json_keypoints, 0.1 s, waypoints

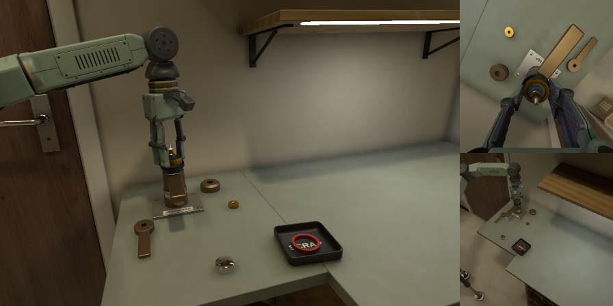R 721 -104 134, 0 0 -100, -76 65 0, 45. Camera 86 -233 339, 95 -1 -31, -3 -100 -4
{"arm": {"points": [721.3, -103.8, 253.9, 745.9, -125.2, 134.0, 696.8, -82.9, 133.9]}}

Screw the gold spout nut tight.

{"arm": {"points": [721.6, -103.7, 254.5, 729.8, -130.5, 134.5, 713.3, -77.3, 134.4]}}
